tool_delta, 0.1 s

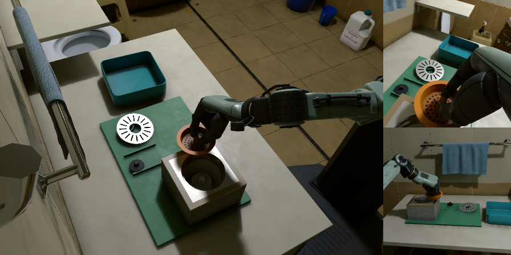R 60 697 527, -39 91 -14, -48 -7 87, 0, tips 19 43 149, 21 71 151, 8 52 81, -13 50 71. Camera 856, 5 78 62, 100 -6 0

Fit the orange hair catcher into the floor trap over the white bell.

R510456502502501497500t501507498i501494498m500500501r500500501
